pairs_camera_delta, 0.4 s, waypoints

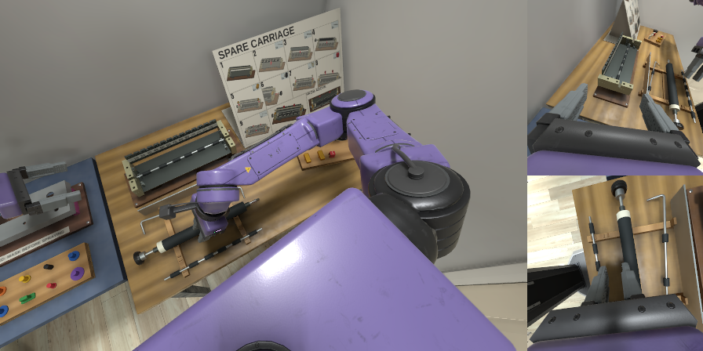R -159 143 598, -35 58 73, -48 -79 40, 26. L -489 15 584, 67 -26 69, 63 69 -35, 94. Base. Head -36 63. Camera 1498, 0 -46 -89

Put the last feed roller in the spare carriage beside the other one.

R: position x=+26 y=+50 z=+12 rotation rx=-0.3 ry=+0.5 rz=+0.3 grip=+1 | L: position x=+0 y=+0 z=+0 | base forward=+0 left=+0 turn_left=+0.0
